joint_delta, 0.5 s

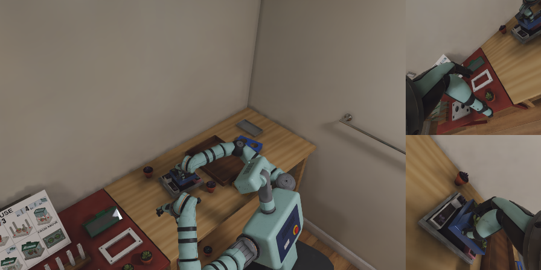R joints 123 35 -83 78 108 -114 123, 645 -28 120, -2 -10 -99, 94 -34 1, 26, tips 13 18 104, 18 57 105, 3 58 105. L joints 39 113 33 110 151 -121 81, 413 341 314, 0 0 -100, -100 0 0, 81, tips 13 10 103, 18 -89 104, 3 -90 105. Torso joints 107. Base. Camera -187 1010 1500, 43 -64 -63, -82 -57 3

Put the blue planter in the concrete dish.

R461492485522448532514485t502523493i499485495m500489495 L501499500501501498501500 B500500500
